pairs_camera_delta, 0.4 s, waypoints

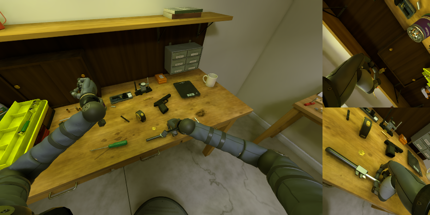R 64 152 706, 0 69 72, -36 -67 65, 0, tips 17 36 106, 20 55 108, 7 45 63, -10 43 56, -22 42 51. L -388 -88 516, -96 -21 20, -29 69 -66, 0, tips 18 -37 106, 19 -51 108, 7 -45 63, -11 -43 56, -22 -41 51. Head 3 46. Camera 614, 0 -69 -72

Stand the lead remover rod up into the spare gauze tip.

R: position x=-9 y=+1 z=-1 thumb thumb_x=+0 thumb_y=+6 thumb_z=-3 index index_x=+0 index_y=-7 index_z=-4 middle middle_x=+0 middle_y=+0 middle_z=+0 ring ring_x=+0 ring_y=+0 ring_z=-1 little little_x=+1 little_y=-1 little_z=+1 | L: position x=+0 y=+0 z=+0 thumb thumb_x=+0 thumb_y=-4 thumb_z=-1 index index_x=+1 index_y=+6 index_z=-4 ring ring_x=+0 ring_y=+0 ring_z=+0 little little_x=+1 little_y=+0 little_z=+1
